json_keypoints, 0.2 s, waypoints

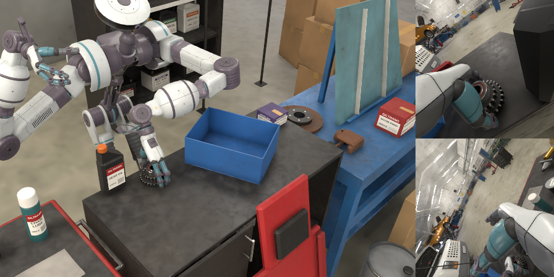R 410 -428 505, 70 71 -4, 68 -69 -25, 119, tips 21 -14 152, 30 130 154, 6 130 155. L 606 -241 20, 1 -3 -100, -100 6 -1, 105, tips 26 -4 153, 30 -131 153, 5 -127 155. Camera 1730 -1017 1217, -58 56 -60, 68 74 3
{"right": {"points": [326.1, -513.2, 509.7, 362.8, -380.0, 521.9, 457.6, -475.5, 487.1], "thumb": [21.3, -13.6, 151.9], "index": [29.9, 129.6, 153.6], "middle": [5.8, 130.2, 154.5]}, "left": {"points": [605.0, -237.5, 140.2, 543.8, -236.9, 19.6, 668.5, -244.9, 21.0], "thumb": [26.3, -3.6, 153.4], "index": [30.3, -130.9, 152.7], "middle": [5.0, -126.9, 155.1]}}

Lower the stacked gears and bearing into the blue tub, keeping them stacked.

{"right": {"points": [325.8, -513.4, 509.5, 362.2, -380.1, 521.9, 457.3, -475.4, 487.2], "thumb": [21.2, -13.5, 151.9]}, "left": {"points": [608.7, -234.6, 141.2, 554.3, -234.8, 20.9, 664.3, -241.6, 21.7], "thumb": [26.3, -21.0, 153.9], "index": [30.2, -124.5, 154.6], "middle": [5.7, -114.1, 156.1]}}
